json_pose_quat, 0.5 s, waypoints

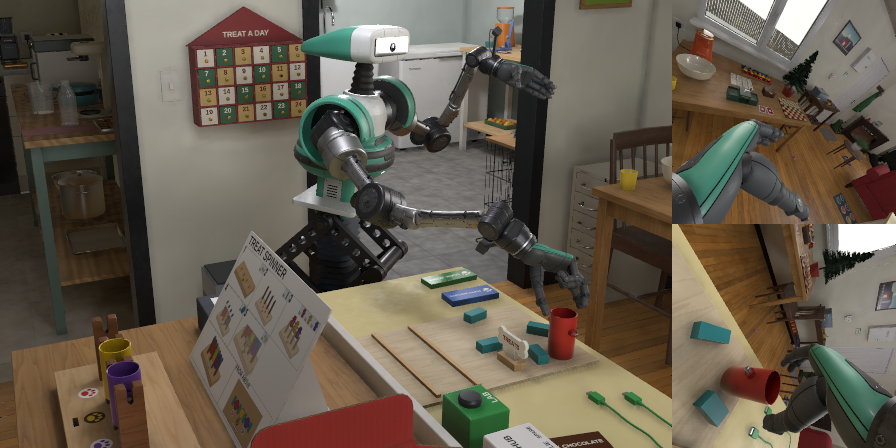R 669 -535 920, 42 -43 -80, 70 71 -1, 75, tips 16 2 125, 24 92 126, 6 91 126, -10 40 66, -22 39 60. L 477 311 1228, 55 -75 -37, -77 -63 12, 96, tips 15 12 123, 21 -106 124, 4 -106 125, -13 -107 122, -28 -104 102. Base. Camera 771 -2038 1592, -35 88 -32, 93 37 -1
{"right": {"position": [0.669, -0.535, 0.920], "rotation": [0.294, 0.359, 0.877, -0.127], "gripper": 0.075, "thumb": [0.016, 0.002, 0.125], "index": [0.024, 0.092, 0.126], "middle": [0.006, 0.091, 0.126], "ring": [-0.010, 0.040, 0.066], "little": [-0.022, 0.039, 0.060]}, "left": {"position": [0.477, 0.311, 1.228], "rotation": [0.285, 0.763, -0.323, 0.482], "gripper": 0.096, "thumb": [0.015, 0.012, 0.123], "index": [0.021, -0.106, 0.124], "middle": [0.004, -0.106, 0.125], "ring": [-0.013, -0.107, 0.122], "little": [-0.028, -0.104, 0.102]}, "base": [0.000, 0.000, 0.000]}

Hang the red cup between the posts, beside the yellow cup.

{"right": {"position": [0.670, -0.532, 0.891], "rotation": [0.299, 0.358, 0.875, -0.127], "gripper": 0.062, "thumb": [0.015, 0.008, 0.125], "index": [0.024, 0.086, 0.126], "middle": [0.006, 0.080, 0.126], "little": [-0.021, 0.039, 0.059]}}
